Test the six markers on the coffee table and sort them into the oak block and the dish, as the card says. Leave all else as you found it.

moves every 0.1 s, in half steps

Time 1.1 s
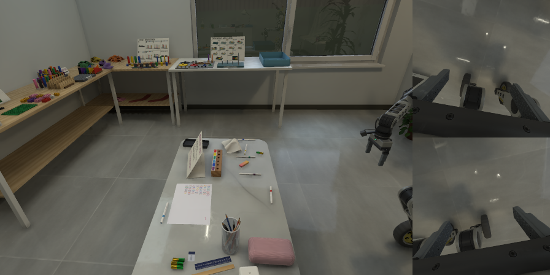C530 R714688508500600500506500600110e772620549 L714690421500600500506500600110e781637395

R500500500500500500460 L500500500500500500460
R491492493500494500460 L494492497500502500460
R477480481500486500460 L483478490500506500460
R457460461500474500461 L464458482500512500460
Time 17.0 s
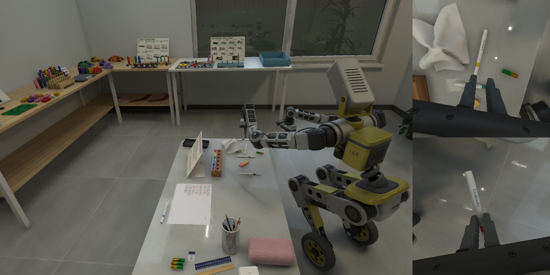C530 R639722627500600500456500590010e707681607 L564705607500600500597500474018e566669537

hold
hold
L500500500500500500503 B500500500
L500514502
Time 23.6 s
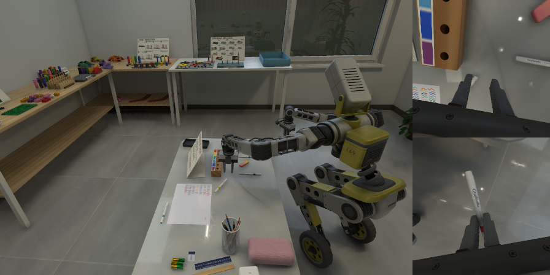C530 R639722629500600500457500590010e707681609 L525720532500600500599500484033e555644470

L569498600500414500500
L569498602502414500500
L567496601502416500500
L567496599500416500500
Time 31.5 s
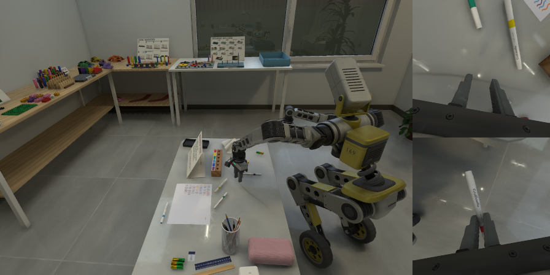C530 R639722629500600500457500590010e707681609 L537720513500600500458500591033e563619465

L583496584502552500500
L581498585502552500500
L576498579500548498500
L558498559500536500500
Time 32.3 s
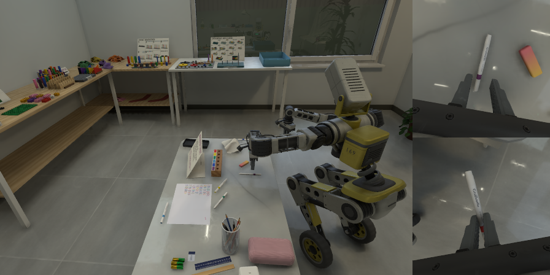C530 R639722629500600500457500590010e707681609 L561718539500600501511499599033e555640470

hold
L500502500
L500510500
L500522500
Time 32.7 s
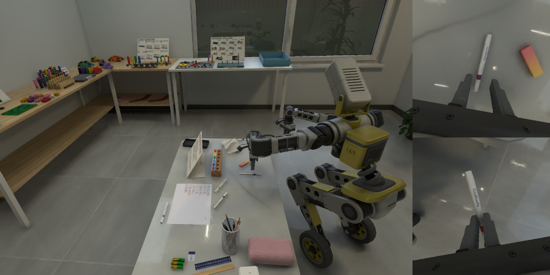C530 R639722629500600500457500590010e707681609 L562719539500600500512500599033e555641471

L500538498
L500548500
L502546500
L502538500
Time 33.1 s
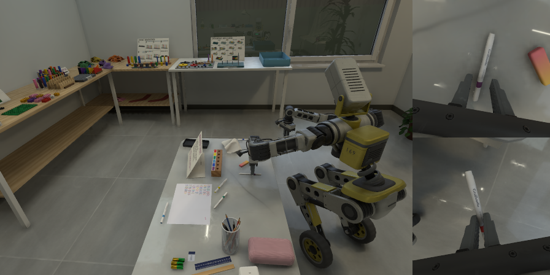C530 R639722629500600500457500590010e707681609 L562729538500600500511500599033e554647472

L500524500
L500514500
L500506500
L500502500500502500467
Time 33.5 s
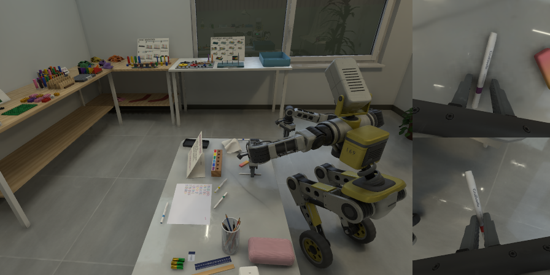C530 R639722629500600500457500590010e707681609 L562732538500600500511500599033e554650472

hold
L500500500500500500500
hold
L500498500
L498486498
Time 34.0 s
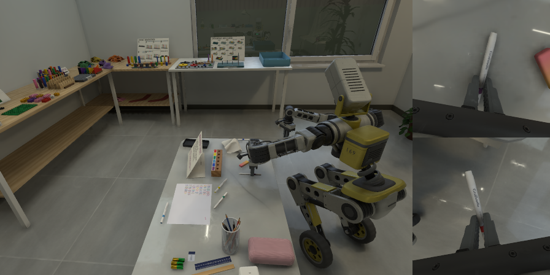C530 R639722629500600500457500590010e707681609 L562732538500600500512500599010e554650472

L495470495500498500500
L485460480500490500500
L473460457500482500500
L455472429500472498500
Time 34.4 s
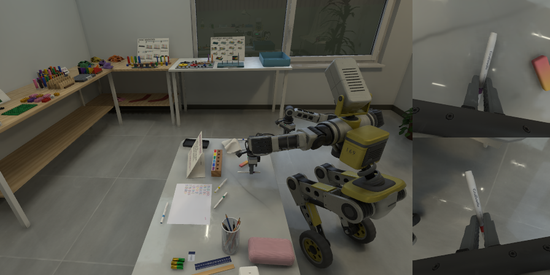C530 R639722629500600500457500590010e707681609 L558725533500600500505500600010e556635470

L440488409500462498500
L431494402500458500500
L431496400498458500500
L431496398498458500500
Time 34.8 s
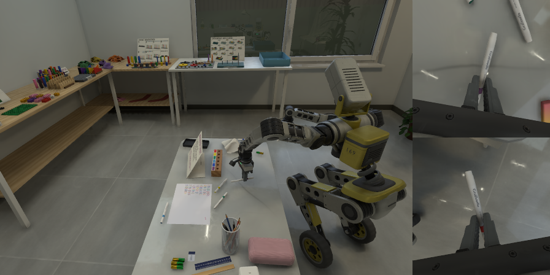C530 R639722629500600500457500590010e707681609 L545723513501600500475500597010e564616466

L431498396500458500500
L431496396500458502500
L431496398498458500500
L431496398498458500500
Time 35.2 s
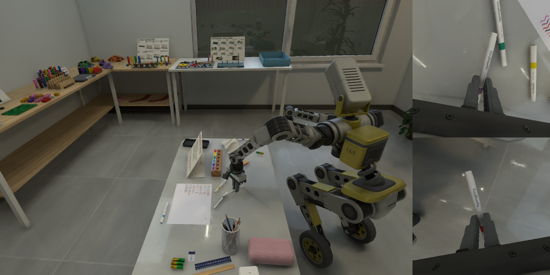C530 R639722629500600500457500590010e707681609 L529722490500600501445500584010e568614461

L433498399498458500500
L433498401498458500500
L438498407500462500500
L453498427500470500500
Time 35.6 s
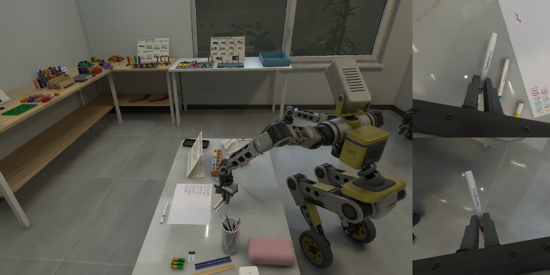C530 R639722629500600500457500590010e707681609 L516722471501600500424500565010e568619457

L468498452498480500500
L485500478498490500500
L495500495
hold
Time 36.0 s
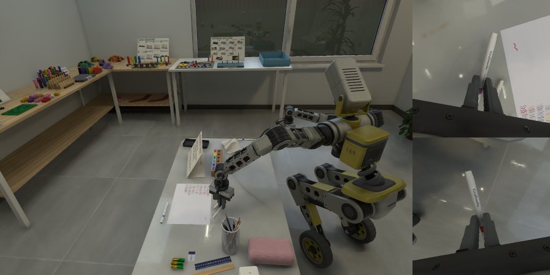C530 R639722629500600500457500590010e707681609 L510721462500600500416500555010e567622457

hold
L500508500
L500520500
L502532500
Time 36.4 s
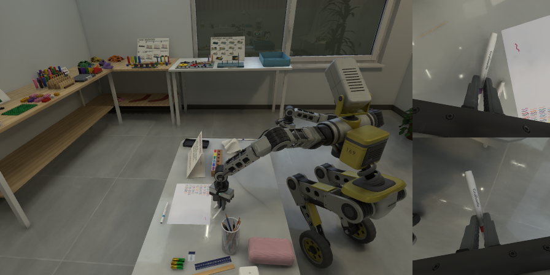C530 R639722629500600500457500590010e707681609 L511724462501600500417501555010e566623457

L500540500500500502500
L500540502
L500530502
L500518500
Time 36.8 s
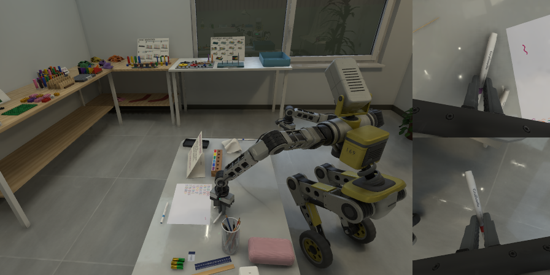C530 R639722629500600500457500590010e707681609 L511732462500600500417500555010e564628458

L500510500500500500512
hold
L500500500
hold
L500498500
L500488500
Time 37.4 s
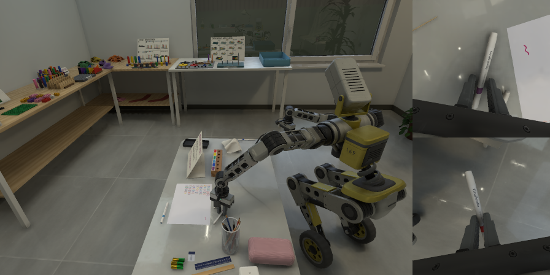C530 R639722629500600500457500590010e707681609 L511732462500600500417500555022e564628458

L500476500500502500500
L500460500500506500500
L502452500500516500511
L506458499500538500500
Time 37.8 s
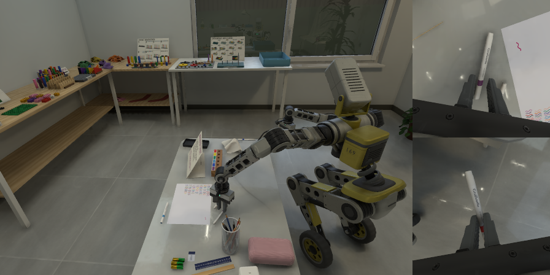C530 R639722629500600500457500590010e707681609 L511726462500600500419500558022e566624456

L510472503500562500500
L513486504500580500500
L515494508500592500500
L518498514500596500500
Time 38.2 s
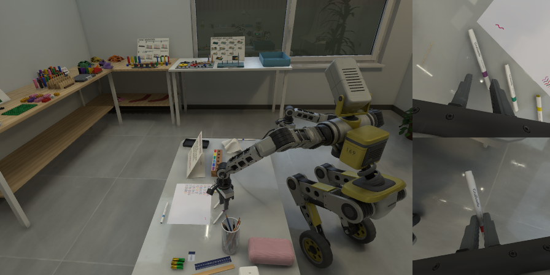C530 R639722629500600500457500590010e707681609 L514720463500600500465500594033e570622453

L519498522500596500500
L520498528500596500500
L520496534500596500500
L523496539500596500500
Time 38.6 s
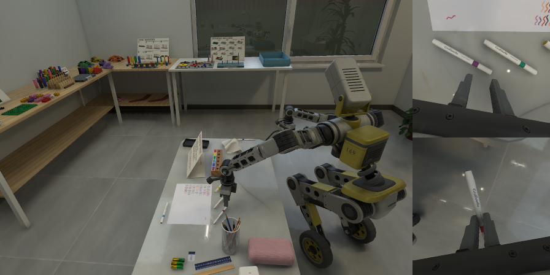C530 R639722629500600500457500590010e707681609 L517720468500600500528500596033e573622449

L524498545500598500500
L525498553500598500500
L525498559500596500500
L528498565500596500500
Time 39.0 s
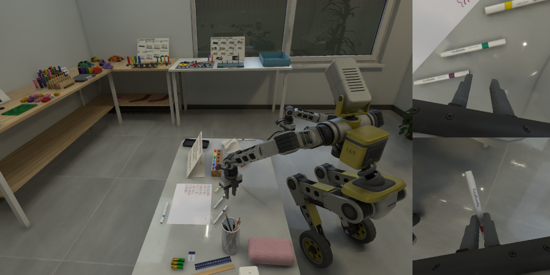C530 R639722629500600500457500590010e707681609 L523719480500600500590500544033e574623448

L531498571500596500500
L532498577500596500500
L532500583500596500500
L533500591500596500500
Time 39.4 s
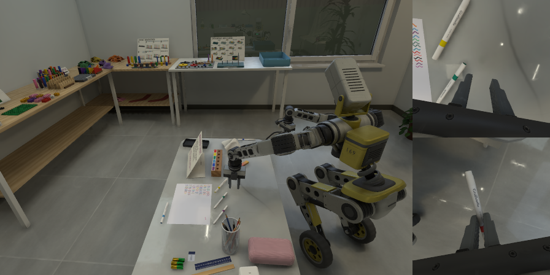C530 R639722629500600500457500590010e707681609 L530719497500600500596500472033e570626451

L534500595500596500500
L534498597500592500500
L534498593500584500500
L525500573500564500500
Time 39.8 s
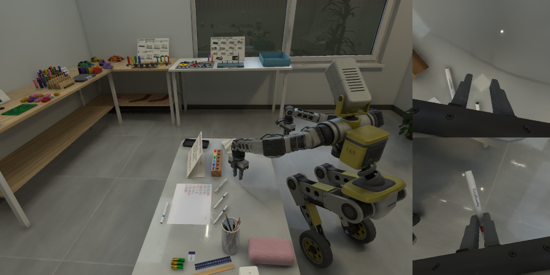C530 R639722629500600500457500590010e707681609 L538719518500600500556500417033e563633457

L516500548500542500500
L509500523500520500500
hold
hold
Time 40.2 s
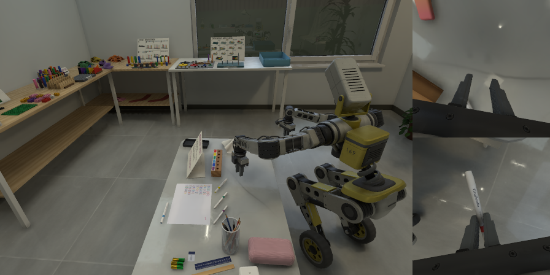C530 R639722629500600500457500590010e707681609 L540719524500600500539500408033e560637461

hold
B500500496
B500500486
B500500472
R502500502 L500500502 B501500458
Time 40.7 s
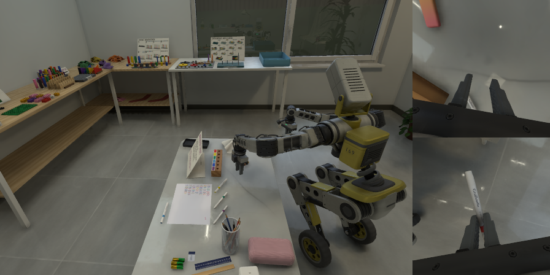C530 R644722631500600500461500592010e711681608 L541719530500600500535500406033e558637466

L500500504500502500500 B501500445
B501500436
B500500431
B501500429
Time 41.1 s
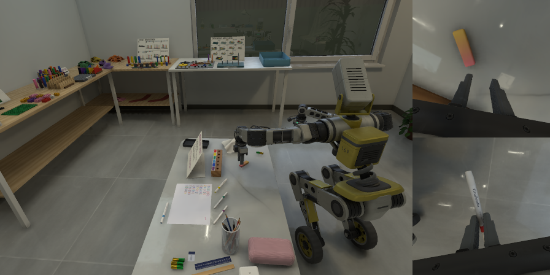C530 R667722636500600500478500598010e728681600 L547719556500600500516500401033e552637489

B501500430
B501500435
B500500443
B500500454
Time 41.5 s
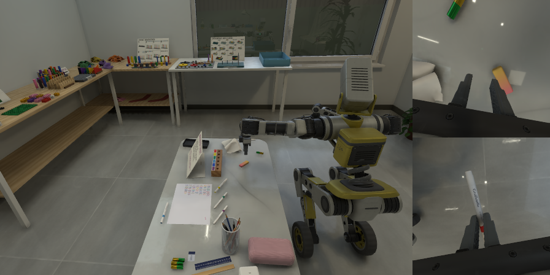C530 R692722636500600500498500600010e745681589 L558719582500600500496500400033e550637515

B500500467
B501500482
R498500500 L498500498 B503500494
B511500500
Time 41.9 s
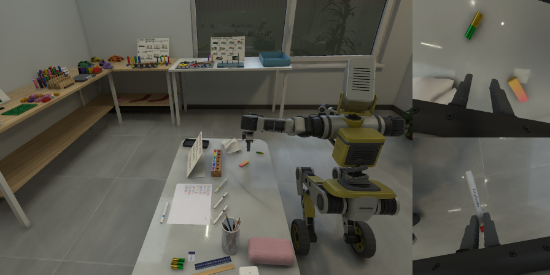C530 R700722635500600500505500600010e750681585 L563719590500600500490500401033e551637524

B524500501
B539500500
B549500499
B556500499
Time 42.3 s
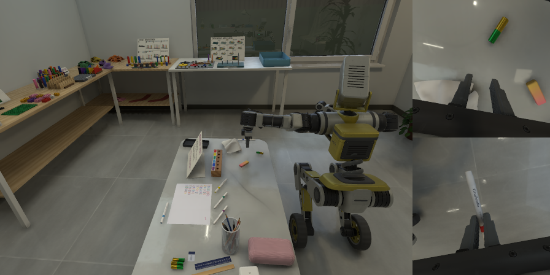C530 R701722650500600500505500600010e751681600 L564719605500600500490500401033e552637539

B560500499
B561500499
B558500499
B552500499
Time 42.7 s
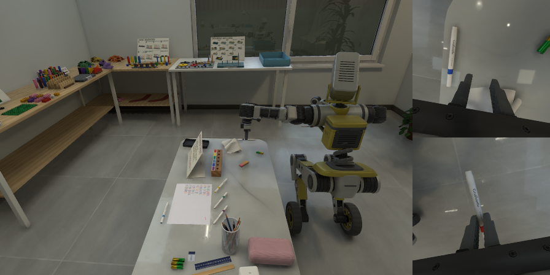C530 R703722676500600500505500600010e753681626 L566719632500600500490500401033e553637566

B543500499
B531500500
B518500500
hold
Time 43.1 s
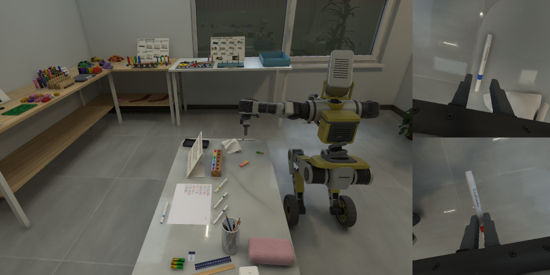C530 R704722691500600500505500600010e754681641 L567719646500600500489500401033e554637581

hold
hold
hold
hold
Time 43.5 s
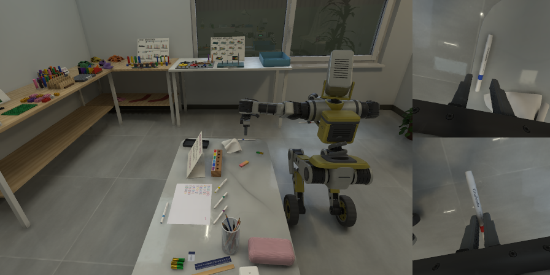C530 R704722691500600500505500600010e754681640 L567719646500600500489500401033e554637580

L500510500
L500522498
L500538498
L500548498
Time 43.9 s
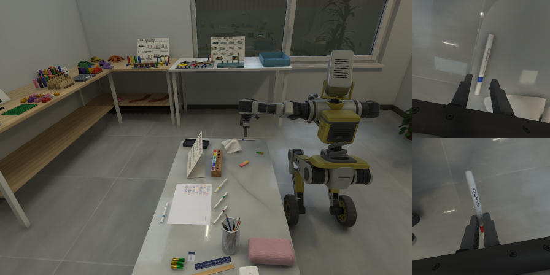C530 R704722691500600500505500600010e754681641 L567722646500600500489500401033e554638582

L500546498
L500536498500498500500
L500524500
L500514500
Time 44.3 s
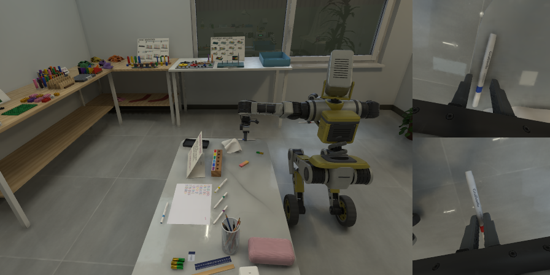C530 R704722691500600500505500600010e754681641 L567731646500600500490500400033e554640585

L500506500
L500502500500500500467
hold
hold
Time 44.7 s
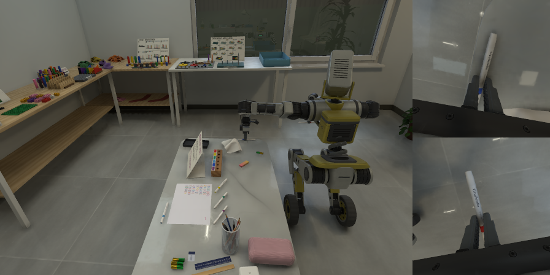C530 R704722691500600500505500600010e754681641 L567732646500600500490500400010e554641585

hold
hold
L500488500
L504472501
L517460506500496500500
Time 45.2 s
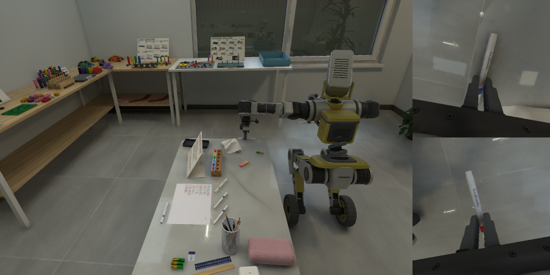C530 R704722691500600500505500600010e754681641 L567729646500600500490500400010e554640584

L532456512500490500500
L553466518500484500500
L574480525500480500500
L586488528500476500500
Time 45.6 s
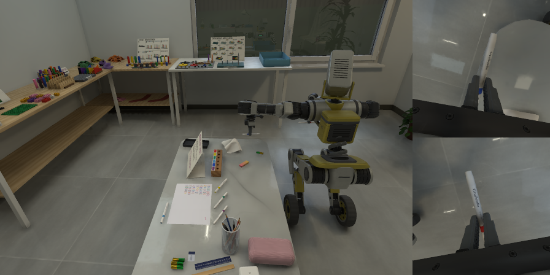C530 R704722691500600500505500600010e754681641 L576723649500600500499500400010e554642587

L592490529500476500500
L600490530500476498500
L606490529500476498500
L613490530500476500500
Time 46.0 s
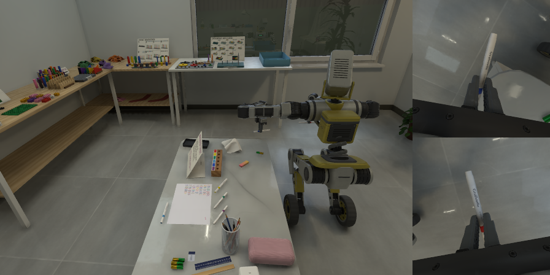C530 R704722691500600500505500600010e754681641 L597720655500600500517500402010e556654600

L619490530500476500500e540566594
L625490531500476500500e555560602
L629490530500476500500e572556606
L631492530500476500500
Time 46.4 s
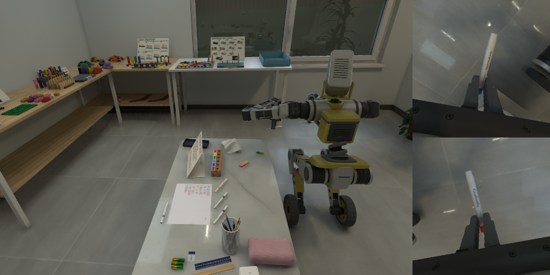C530 R704722691500600500505500600010e754681641 L627718663500600500537500407010e568668622

L624492527500478498500
L597492520500484498500
L564494512502488500500
L533498506
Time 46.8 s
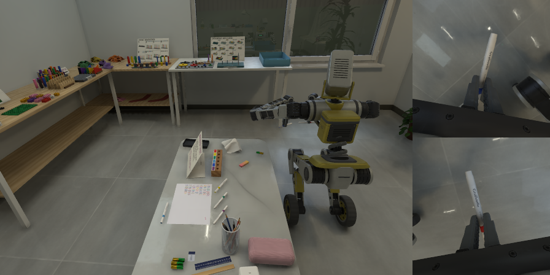C530 R704722691500600500505500600010e754681641 L648716667500600500549500413010e584675637

hold
hold
hold
hold
hold
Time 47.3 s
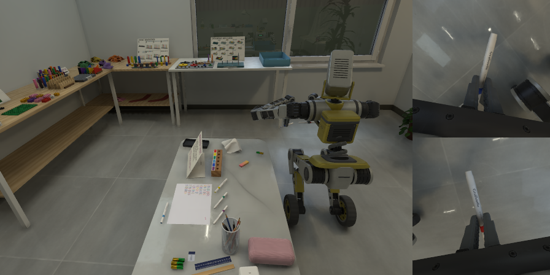C530 R704722691500600500505500600010e754681641 L650716667500600501549500413010e585675638

B508500497
B522500491
L500502502498500500500 B537500486
B548499482
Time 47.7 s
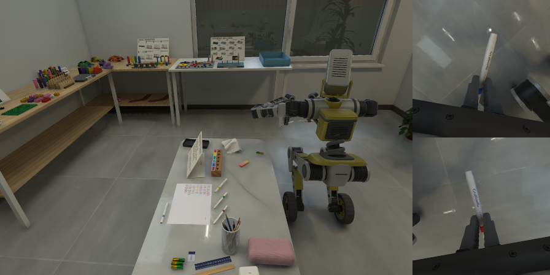C530 R708722699500600500507500600010e756681647 L653716677500600500547500412010e587675649

L500500500 B555499479
B557499478
B553499480
B544499483
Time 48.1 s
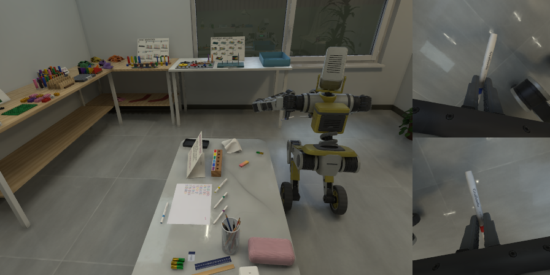C530 R719722721500600500514500599010e764681666 L662716702500600500541500409010e595675678

B532499487
B517500493
B506500500
B505500507
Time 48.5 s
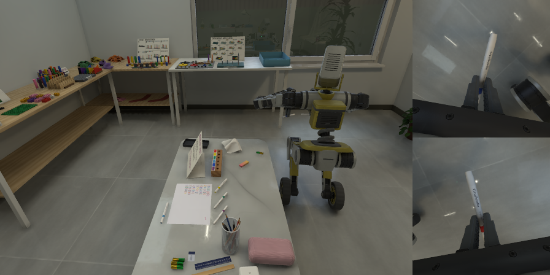C530 R723722730500600500516500599010e767681674 L666716712500600500539500408010e599675690

B512500515
B520501523
R498500500 B527501530
L498500500 B534501536
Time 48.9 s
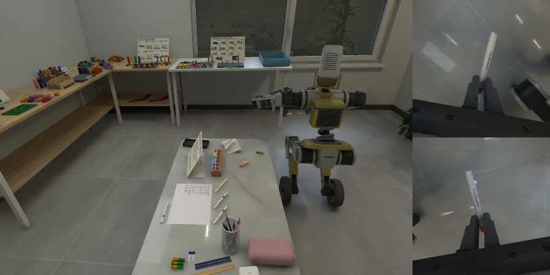C530 R716722739500600500510500600010e764681687 L661716718500600500545500411010e595675691

B540501543
B546502550
B551502556
B555503561
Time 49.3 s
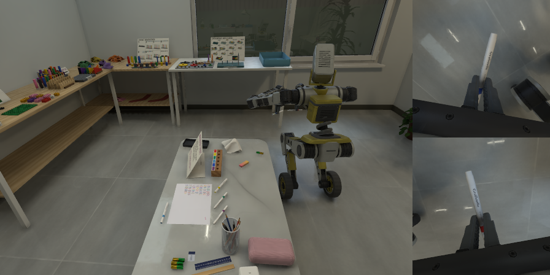C530 R699722761500600500495500600010e753681716 L647716732500600500558500418010e586675696

R498500500 B559504565
B563504569
B566504573
B568505576
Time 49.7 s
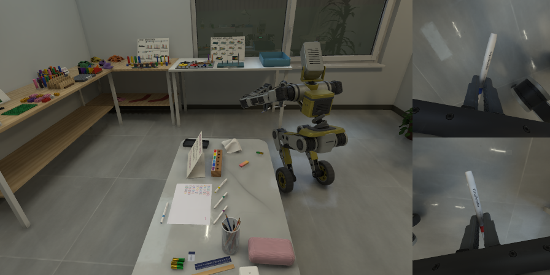C530 R673722784500600500477500597010e731681755 L627716746500600500572500430010e572675700

B570505578
B571505579
B572505579
B571506579
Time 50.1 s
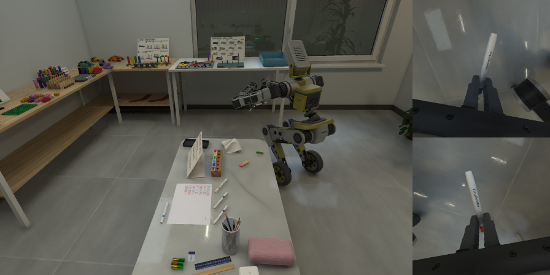C530 R633722806500600500454500589010e697681792 L598716759500600500586500449010e555675701

B570505578
L500500498 B569505577
B567505574
B564504571
